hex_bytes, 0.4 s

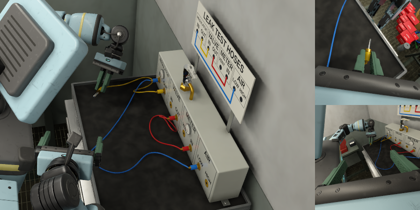R -131 729 663, 1 29 96, 100 5 -2, 110. L -121 1012 1186, -28 76 -58, -89 1 45, 13. Camera 1072, 6 67 74, 100 -9 0

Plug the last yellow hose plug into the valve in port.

8008008008008008000008F06E2854A5D80354BFFF
